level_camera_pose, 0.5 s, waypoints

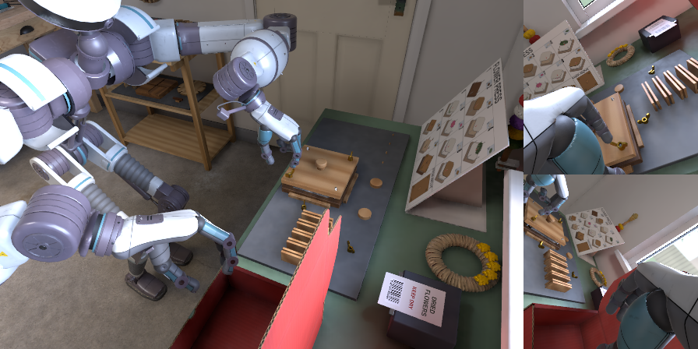R -133 532 344, 42 88 -21, 86 -31 42, 46, tips 22 25 153, 30 92 154, 6 91 154. L 9 631 749, 0 100 0, -96 0 30, 25, tips 22 -27 153, 22 -90 155, 9 -54 93. Base. Camera 740, -5 67 74, 100 7 0
R467633336542588479586469542046t500500500i500500500m500500500 L502658437500600500404500530025t500500500i500500500m500500500 B500500500

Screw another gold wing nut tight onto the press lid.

Ri500501500 L500664441500600500405500530025t500501500
